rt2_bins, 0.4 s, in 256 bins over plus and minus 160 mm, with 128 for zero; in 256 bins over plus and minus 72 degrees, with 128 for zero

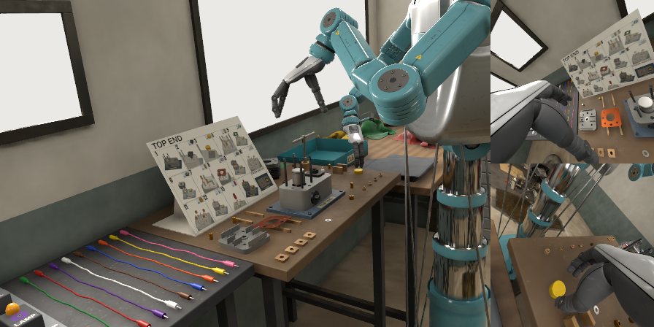R 247 -347 47, 0 0 -100, 1 100 0, 50, tips 15 14 125, 23 79 125, 7 80 125. L 434 118 328, 0 0 -100, -100 0 0, 96, tips 15 12 123, 21 -106 124, 4 -106 125. Base. Camera 410 1212 498, 16 -95 -26, -99 -14 -10

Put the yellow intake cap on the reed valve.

0 129 127 128 128 128 128 122 128 128 128 128 128 128 128 128 128 128 128 128 128 128 128 0 128 128 128 128 128 128 128 128 128 128 128 128
